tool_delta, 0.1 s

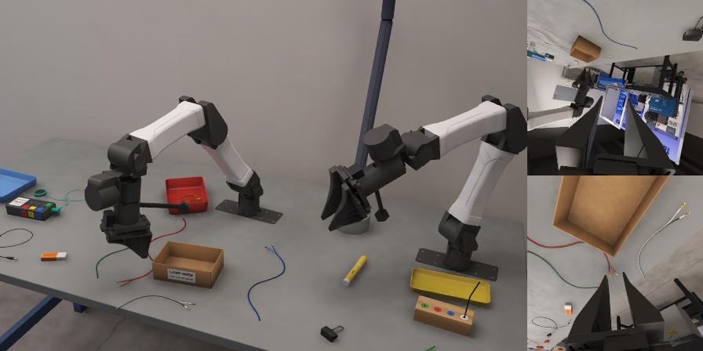R -276 743 1083, -12 99 -7, 49 0 -87, 25. L 155 631 1043, -85 48 -22, 29 8 -95, 40. Camera 830, 1 45 90, 100 -1 0

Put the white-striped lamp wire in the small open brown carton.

R471531509498498498500 L500500500500500500500
